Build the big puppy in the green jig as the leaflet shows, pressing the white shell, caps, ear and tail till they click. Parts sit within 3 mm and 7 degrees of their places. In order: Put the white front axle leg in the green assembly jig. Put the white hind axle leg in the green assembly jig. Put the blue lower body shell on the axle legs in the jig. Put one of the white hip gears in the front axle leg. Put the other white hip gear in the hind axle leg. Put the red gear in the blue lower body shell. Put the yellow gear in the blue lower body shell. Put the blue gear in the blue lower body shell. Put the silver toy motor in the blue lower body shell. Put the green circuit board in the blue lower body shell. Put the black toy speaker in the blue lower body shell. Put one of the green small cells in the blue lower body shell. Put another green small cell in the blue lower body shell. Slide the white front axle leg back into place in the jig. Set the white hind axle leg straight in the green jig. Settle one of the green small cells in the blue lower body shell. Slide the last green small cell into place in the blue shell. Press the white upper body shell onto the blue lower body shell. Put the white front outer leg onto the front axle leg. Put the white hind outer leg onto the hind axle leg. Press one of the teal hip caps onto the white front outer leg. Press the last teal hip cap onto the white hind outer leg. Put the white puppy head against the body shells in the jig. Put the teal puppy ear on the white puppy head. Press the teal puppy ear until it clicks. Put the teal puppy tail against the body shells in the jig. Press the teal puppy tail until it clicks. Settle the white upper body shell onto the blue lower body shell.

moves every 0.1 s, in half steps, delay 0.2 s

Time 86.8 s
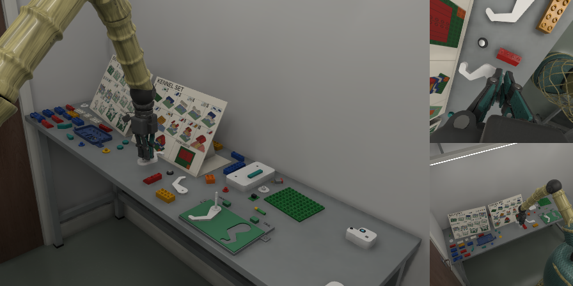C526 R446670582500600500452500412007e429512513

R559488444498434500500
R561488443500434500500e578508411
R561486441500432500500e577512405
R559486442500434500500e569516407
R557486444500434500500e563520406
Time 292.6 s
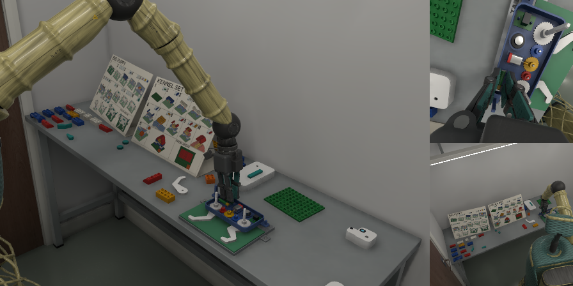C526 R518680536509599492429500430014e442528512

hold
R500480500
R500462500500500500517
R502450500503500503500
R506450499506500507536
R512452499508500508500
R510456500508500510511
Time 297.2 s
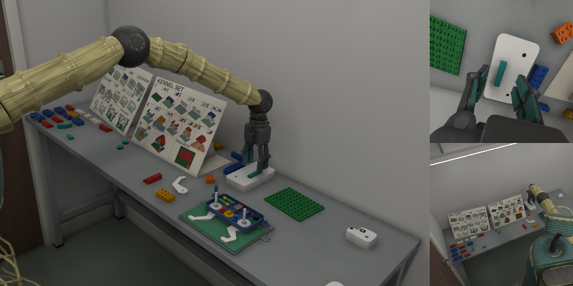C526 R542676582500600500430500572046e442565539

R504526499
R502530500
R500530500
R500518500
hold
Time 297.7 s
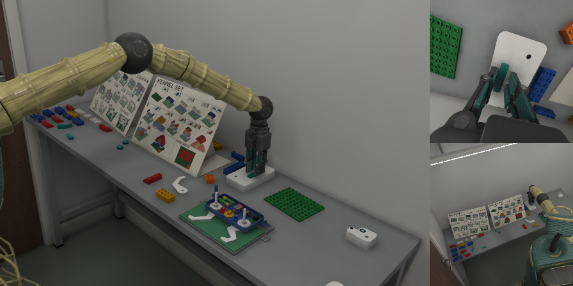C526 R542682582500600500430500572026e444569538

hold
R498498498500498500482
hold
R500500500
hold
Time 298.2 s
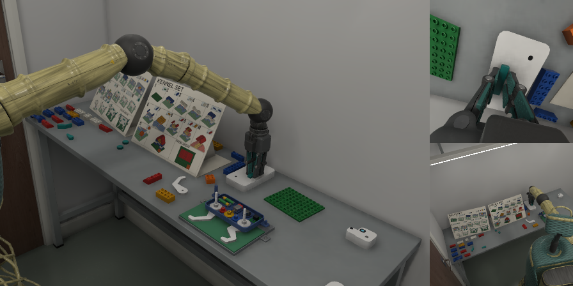C526 R542683582500600500430500571015e444570538

hold
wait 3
R500474500
R499448496500498500500
R491434477500482500500
R481436453500464500500
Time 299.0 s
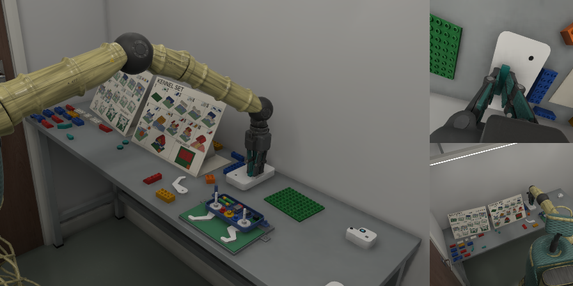C526 R543678581500600500429500571016e443567538

R479446433500450502500
R476458421498440502500
R473468416498434502500e501416442
R471472416498434502500e504420436
R471472416498434502500
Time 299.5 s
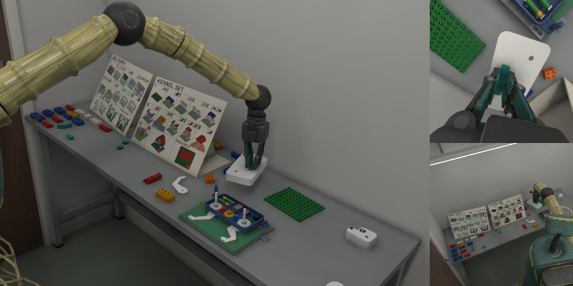C526 R538666566501600500407500536016e440548532

R473474418498434502500
R473476418500436502500
R473478416500436502500
R473480418498436502500
R475486424498440502500
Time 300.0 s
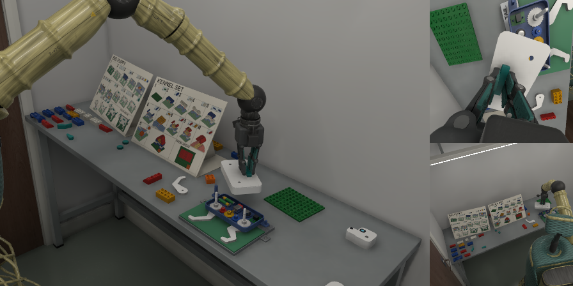C526 R530659541500600500405501468016e442524508

R480496437500450500500
R485506452500462500500
R491522471498478500500
R495538487498490500500
R497540497500496500500
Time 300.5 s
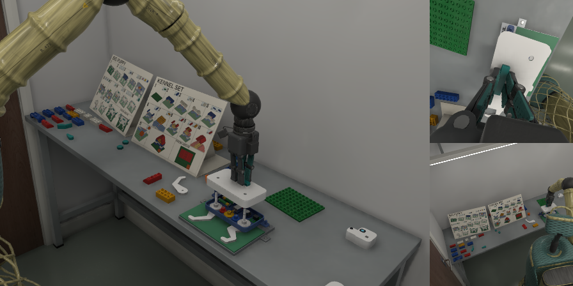C526 R525659526501600500426501433016e443517493

R500532498500498500500e517518494
R500516498e511512495
hold
hold
hold
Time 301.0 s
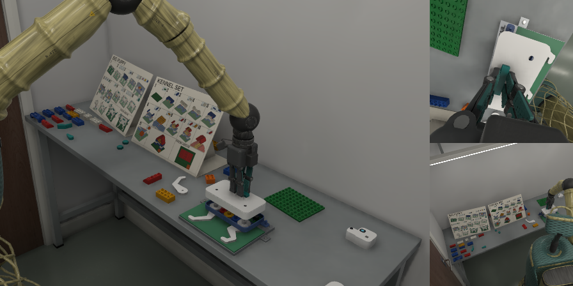C526 R525667524500600500428500431016e447521492

hold
hold
hold
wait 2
R498502500
R498506500
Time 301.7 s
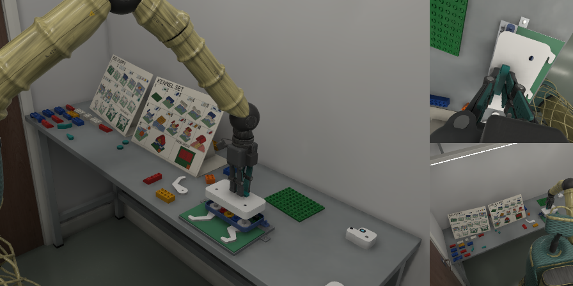C526 R525667524500600500428500431016e447521492

R500510500
R500510500
R500510498
R500510498
R500510500
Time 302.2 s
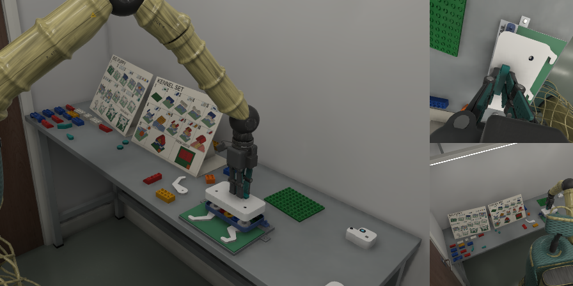C526 R525669524500600500428500431016e448523493

R498510502
R498510500
R500510500
R500508500
R500508500
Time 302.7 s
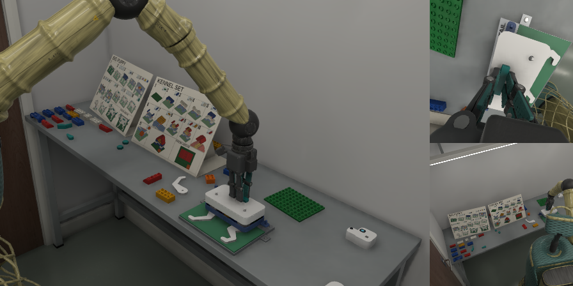C526 R525672524500600500428500431016e449524493

R498510500
R498498500
hold
hold
hold
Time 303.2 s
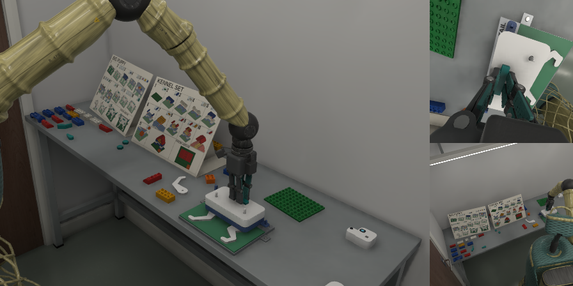C526 R525673524501600500428501431016e450525493

hold
hold
R500508500
R500514500
R500520500
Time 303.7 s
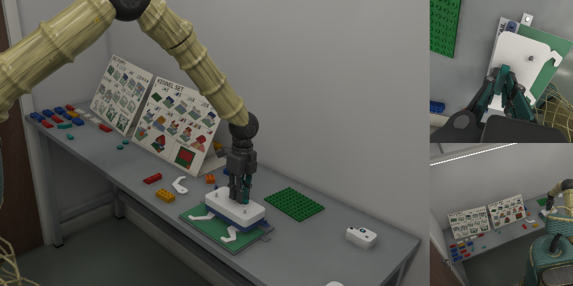C526 R525673524500600500428500431016e450526493

R500526500
R500526500
R500524500
R500512500
R500500500
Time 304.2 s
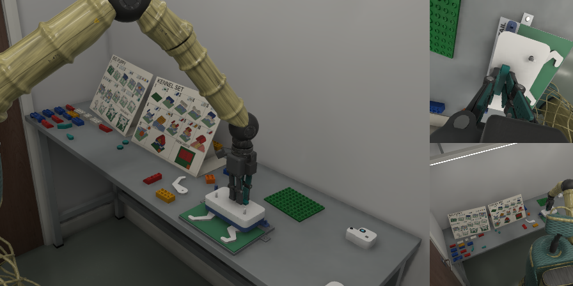C526 R525674524501600500428501431016e451526493

R498498500
hold
hold
hold
R500498500500498500510
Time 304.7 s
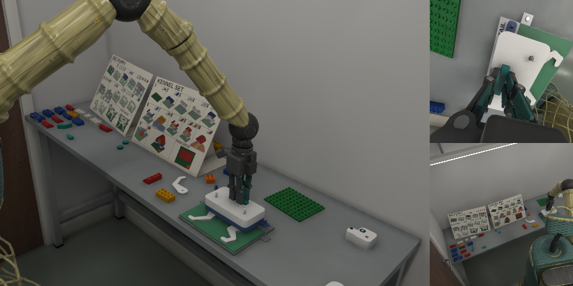C526 R525674524500600500428500431016e450526493

hold
hold
hold
hold
hold
R498474502
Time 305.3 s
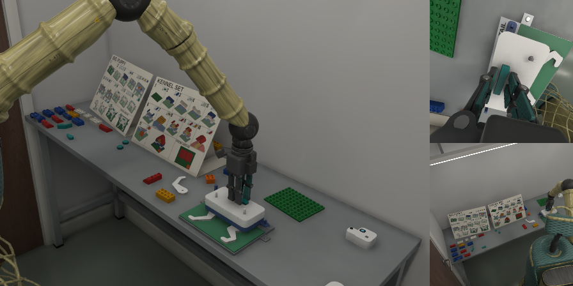C526 R525674524500600500428500430026e450525493

R493452506500500500512
R479450517500498500500
R465468526498494500535
R453484539498492500500
R445496547500492502534
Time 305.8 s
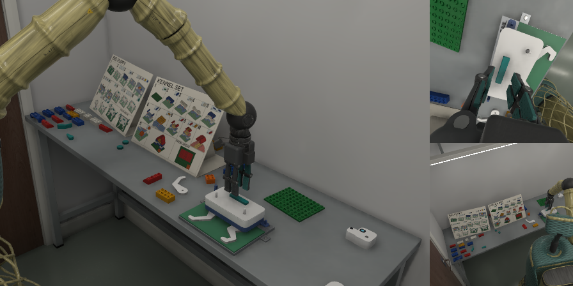C526 R520664527501600500430500429052e444519494

R433502556500490502500
R426508562500488500525e469486534
R422518565500486500500
R422526565500488500510
R424532562500488500500
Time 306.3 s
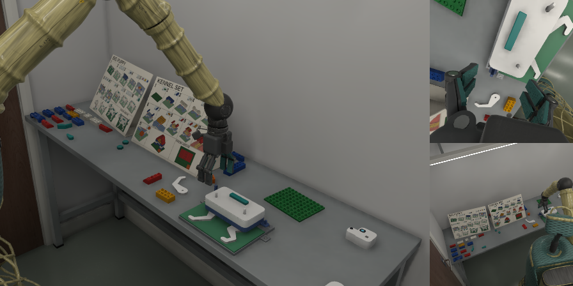C526 R504665541500600500437500423098e437515501

R425534560500488502507
R436534551500490502500
R450532542500492500500
R463526529500494500500
R479520515
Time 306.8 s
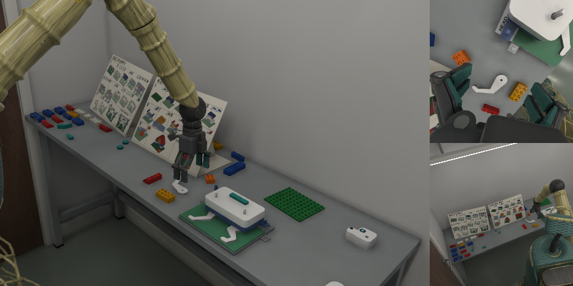C526 R484675558500600500446500416112e429518517

R491510506502498500500
R498502502
hold
hold
hold
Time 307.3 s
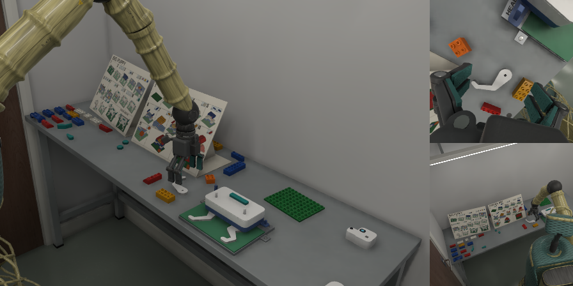C526 R481678560500600500447500415112e429519519

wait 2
R499506494500514500478
R498512490500528500460
R497514488500532500460
R497512488500532500460
R496514491500528500474
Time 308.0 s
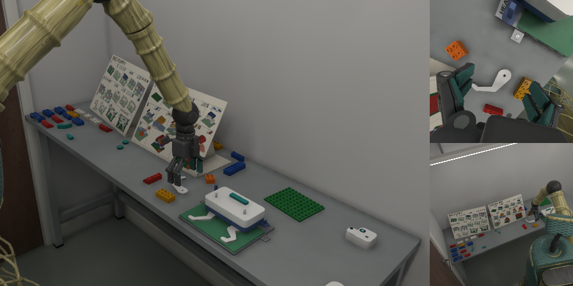C526 R481679559500600500439500421096e428520520

R496516493500524500500
R498524492500518500500
R499532494500512500500
R499534496500506500500
R500528500500502500500e517520502
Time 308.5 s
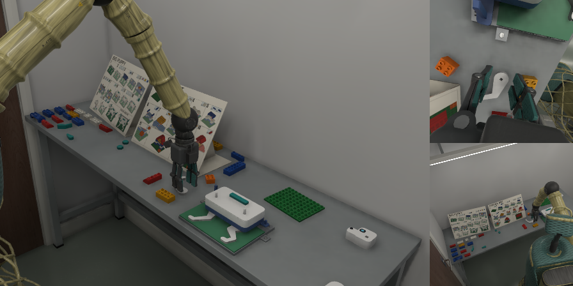C526 R480685557500600500421500439046e428524525

R498514500
R500502500
hold
R500500500500500500480
hold
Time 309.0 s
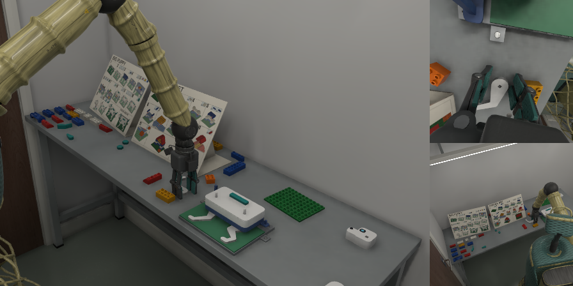C526 R480690556500600500419500441046e430526525

hold
hold
hold
hold
hold
hold
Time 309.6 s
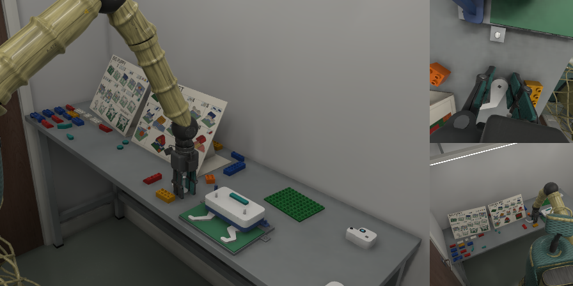C526 R480690556500600500419500441035e431526525

R498470500
R500444500500498500500
R506432492500482500500
R515438484500464500500
R526452478500448502500
R531464473498438502500
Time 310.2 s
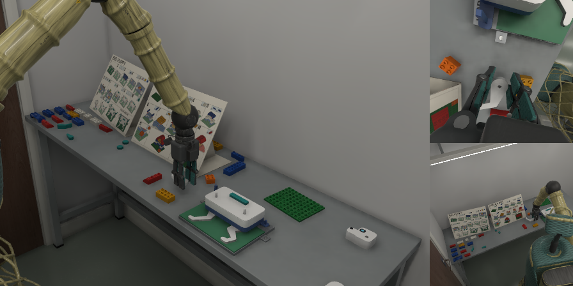C526 R482677555500600500428501430035e427517518

R531474473498436500500
R529478473500436500500
R529480473500436500500
R531482473500436500500e541500425
R531484473500436502500e541504425
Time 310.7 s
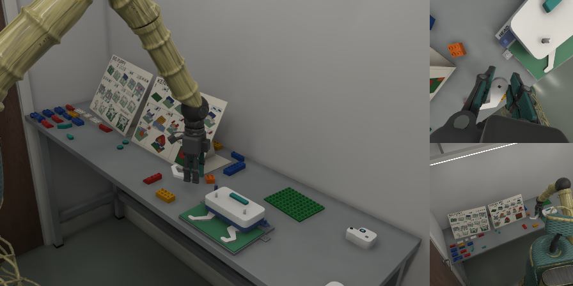C526 R489670548500600500475500403035e434514505

R531484473500434502500e537506428
R529484473500434500500e536508431
R529488473500436500500
R531490473500436500500
R531492473500436500500
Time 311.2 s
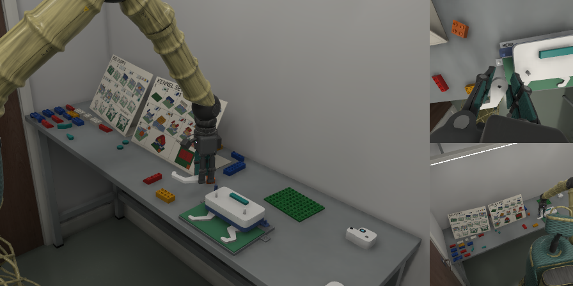C526 R498665540500600500537500407035e444515485

R529494473500436500500
R527498475500438500500
R524502480500450500500
R517506486500464500500
R510514490500476500500e518520478
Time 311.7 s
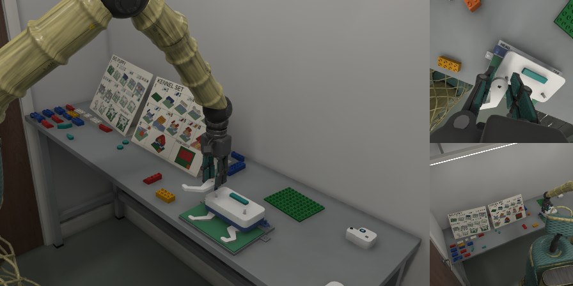C526 R507664532500600500585500447035e454521465

R505518495500486500500e514518489
R502512498e507510496
hold
hold
hold
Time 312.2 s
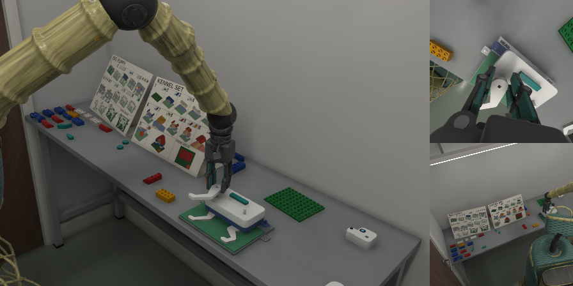C526 R508667530500600500591500458035e457524462

hold
hold
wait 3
R500502502
R500508502
R500510500
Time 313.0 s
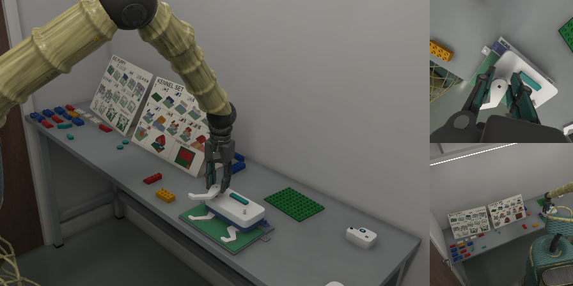C526 R508667530500600500591500458035e457524462

R500510500
R500510500
R498510500
R498510502
R500510502
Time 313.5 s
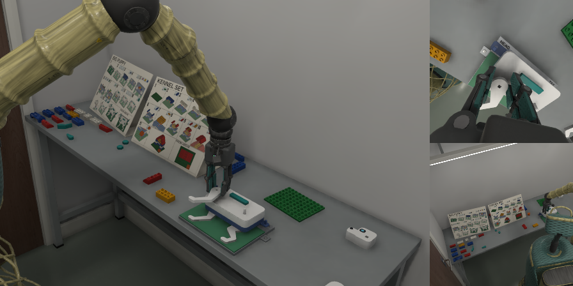C526 R508670530500600500591500458035e458526463

R500510500
R500510500
R498512500
R498510500
hold
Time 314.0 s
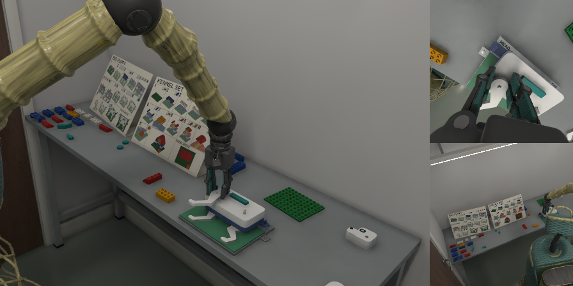C526 R509673530500600500591500458035e459527464

R500500500
hold
hold
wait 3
R500500500500500500511
hold
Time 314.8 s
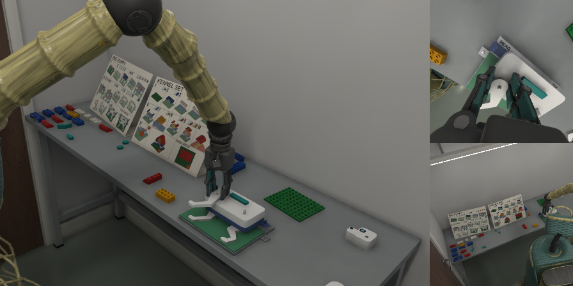C526 R508674530500600500591500458035e459528464

hold
hold
hold
hold
R500472500
R502448498500500500503
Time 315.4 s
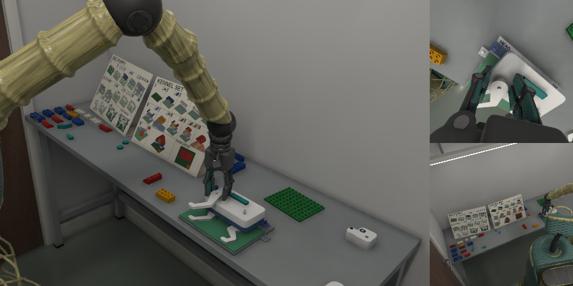C526 R509674530500600500591500458046e459528464

R506450490500504498500
R516468480500506498510
R536486459500512500500
R555494436500520502512
R564498420500524502500e513516448
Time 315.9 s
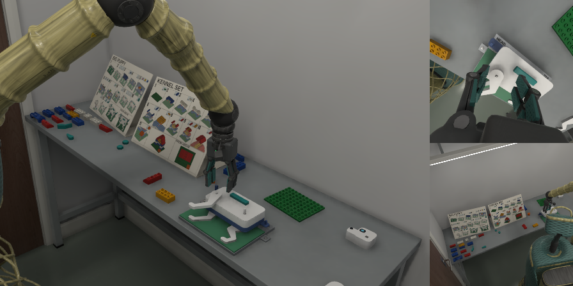C526 R513664525501600500588499453059e456523458

R566498418500526500513e513518450
R569502417498526498500e513520456
R568504419498526498508
R568508417500526500500
R568510417500524500504
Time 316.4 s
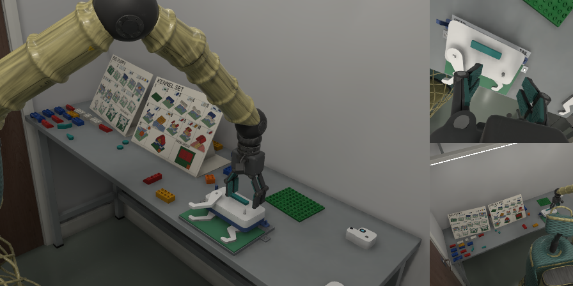C526 R531664503500600500574500433089e460528445

R568514417500524498500
R568516421500526498504
R568518419498526498500e518540471
R566520420500526498504
R568522419500526498500
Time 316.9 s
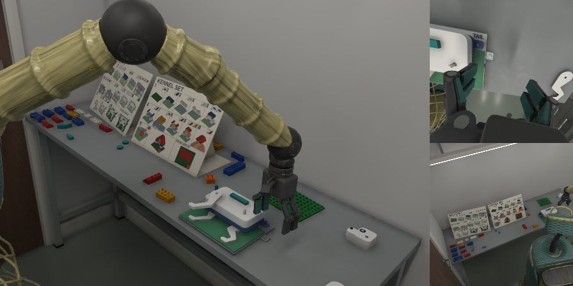C526 R548668482500600500558500419098e463535438

R568520419500524498505
R566520422500524498500
R564520420498524498503
R561518425498524498500
R557516434500522498500e521560485
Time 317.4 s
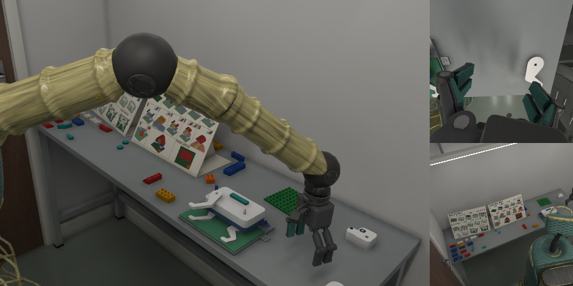C526 R567674460500600500537500407109e469549432

R546512449500516498500
R532510460500512498500
R515504482
hold
hold
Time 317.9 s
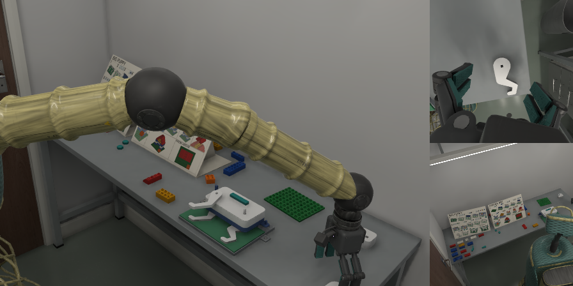C526 R580678444500600500521500402110e474563429

hold
hold
hold
hold
hold
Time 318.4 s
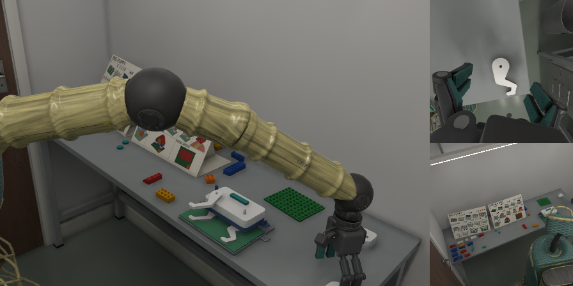C526 R580678444500600500521500402110e474563429

hold
hold
R500498502
R498496502
R498496502
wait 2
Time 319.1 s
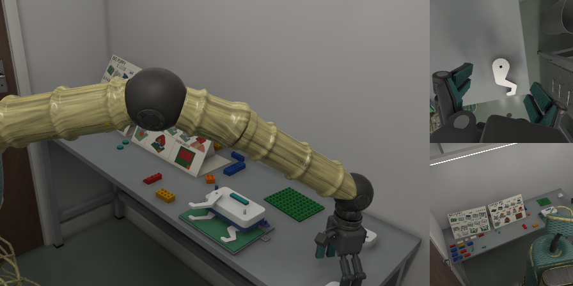C526 R580678444500600500521500402110e474563429

R508508506500500500476
R517516511500502500460
R521520512500502500460
R519518510500500500467
R512524508
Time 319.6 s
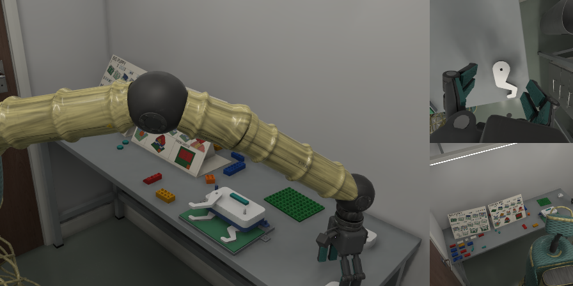C526 R581679445500600500521500402087e475566431

R507530505
R505532503
R500530502
R498516502
R498502502
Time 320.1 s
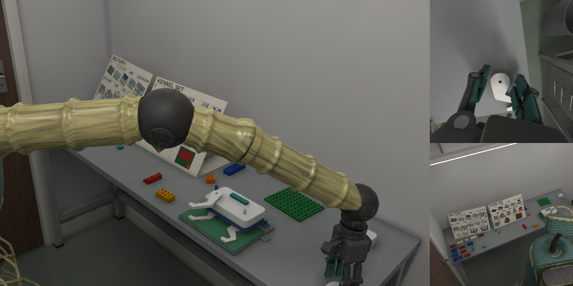C526 R585687447500600500521500402054e478576435

hold
R498498500500500500480
hold
hold
hold
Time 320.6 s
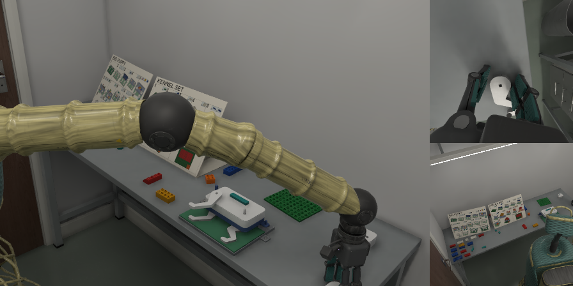C526 R585689447500600500521500402052e478577435

hold
R498498500500500500491
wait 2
R500472502
R497448505
R482436518
R461442537
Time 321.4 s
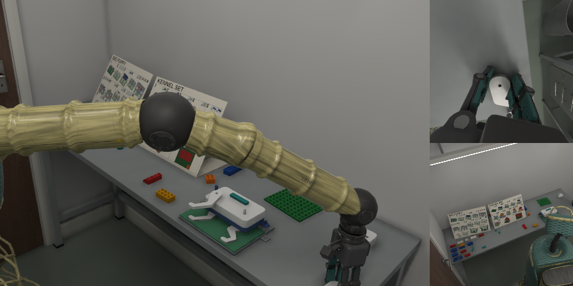C526 R585686447500600500521500402042e477573434

R447452557498502500500
R436464570
R429472575e476428513
R427476576
R427478576
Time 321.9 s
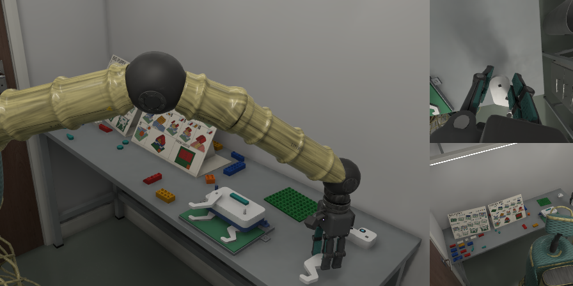C526 R573674461501600500520499402042e471551437

R429480577
R429480577
R429478577500502502500
R429478577e474452532
R429480575e475456534
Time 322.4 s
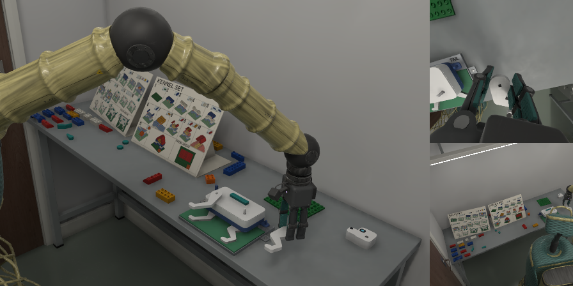C526 R555669480500600500520499402042e465538443

R432482573e476460538
R436486570e476466540
R448494559e483476535
R460502542e490486527
R475512526e498498519
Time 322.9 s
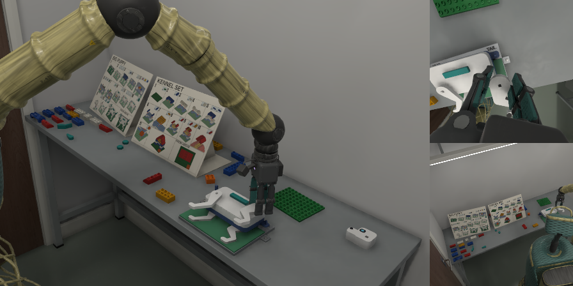C526 R537664500500600500519500402042e458526454

R487518513500502500500e503506512
R494512508
R498504502
hold
hold
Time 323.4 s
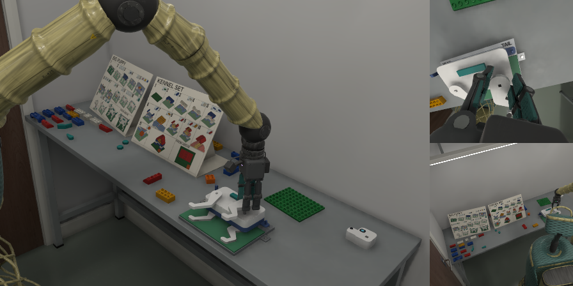C526 R530667507500600500518500402042e457525460

hold
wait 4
R498502500
R500506500
R500510498
R500510500
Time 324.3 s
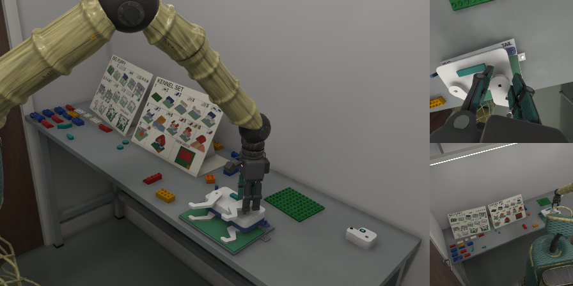C526 R530668507500600500518500402042e458525460

R500510500
R500510500
R500510500
R498510500
R498508500
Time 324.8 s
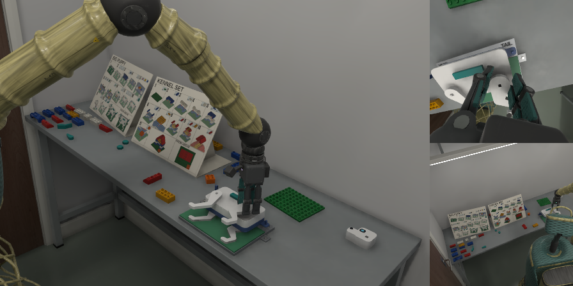C526 R530671507500600500518500402042e459527460

R500508500
R500510500
R498510500
hold
R500498500
